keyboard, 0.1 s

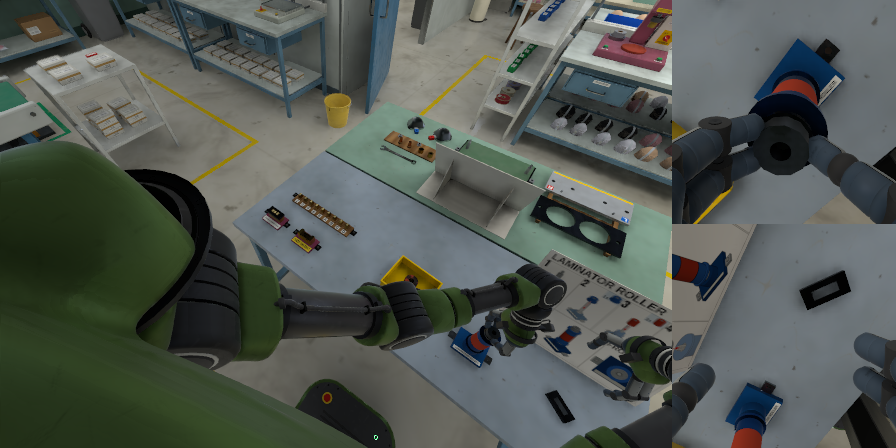R 647 745 109, 0 100 0, -7 0 -100, 86, tips 0 -52 146, 12 51 147, -12 51 147. L 437 799 204, 2 99 12, -12 12 -99, 24, tips 0 21 145, 12 -20 146, -12 -20 146. Base. Camera 1827, 0 81 59, 100 0 0

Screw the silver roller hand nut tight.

L> e13 x15 thumb 0 -1 0 index 0 1 0 middle 0 1 0
